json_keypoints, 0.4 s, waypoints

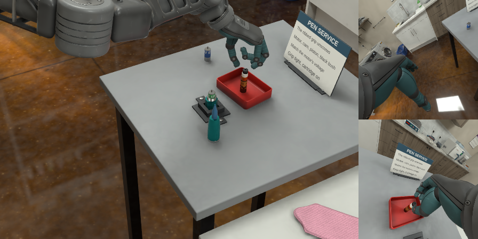R 552 -597 94, 2 -3 -100, 69 -72 4, 26, tips 15 27 124, 24 67 125, 6 68 125, -10 40 66. L 381 -77 137, 0 0 -100, -100 0 0, 96, tips 15 12 123, 21 -106 124, 4 -106 125, -13 -107 122. Camera -370 -1308 916, 53 54 -66, 71 -70 -1
{"right": {"points": [549.0, -593.5, 214.2, 536.0, -580.3, 93.5, 567.5, -613.2, 95.1], "thumb": [14.7, 26.8, 123.9], "index": [24.2, 67.3, 125.2], "middle": [6.3, 67.6, 125.0], "ring": [-9.7, 40.0, 65.9]}, "left": {"points": [381.2, -77.2, 257.1, 323.3, -77.2, 137.1, 439.3, -77.1, 137.1], "thumb": [15.0, 12.0, 123.1], "index": [21.1, -105.6, 124.2], "middle": [4.0, -106.2, 125.3], "ring": [-12.6, -106.9, 121.5]}}

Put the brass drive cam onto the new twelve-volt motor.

{"right": {"points": [546.6, -591.9, 176.9, 533.9, -579.6, 56.0, 565.6, -612.6, 58.0], "thumb": [14.9, 26.9, 123.9], "index": [24.2, 67.2, 125.2], "ring": [-9.7, 40.0, 66.0]}}
